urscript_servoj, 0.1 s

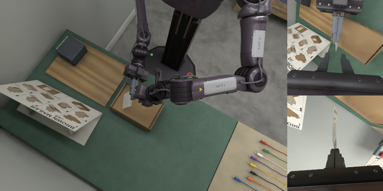R joints -14 12 -35 102 16 6 -27, 509 -12 1009, 94 34 0, -30 81 -50, 0. L joints 60 32 -58 92 -75 -15 155, 537 29 1057, 18 -47 -86, -30 81 -50, 30. Torso joints 860. Base. Camera 773 167 1974, -27 -13 -95, -51 86 3
servoj([-0.2482, 0.2041, -0.6051, 1.7821, 0.2839, 0.0978, -0.4751]) # right
rq_move(255) # right
servoj([1.0420, 0.5668, -1.0107, 1.6053, -1.3122, -0.2569, 2.7138]) # left
rq_move(185) # left
set_torso([0.860])
set_base([0.000, 0.000, 0.0000])

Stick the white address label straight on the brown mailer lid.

servoj([1.0373, 0.5618, -1.0153, 1.5987, -1.3039, -0.2617, 2.7077]) # left
set_base([0.000, 0.000, -0.0001])
